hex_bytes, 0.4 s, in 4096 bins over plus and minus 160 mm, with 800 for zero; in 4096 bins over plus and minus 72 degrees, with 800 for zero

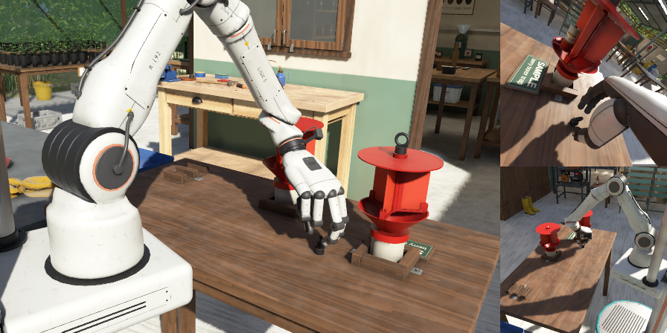R 179 479 994, 4 100 -5, 55 -6 -83, 46, tips 21 33 176, 34 100 178, 9 100 178, -14 57 93, -30 56 84. Base. Camera 1392, 1 31 95, 100 -4 0

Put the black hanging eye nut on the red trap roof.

8097E6957800800800AA3800800800800800800800800800800800800800800800800800800
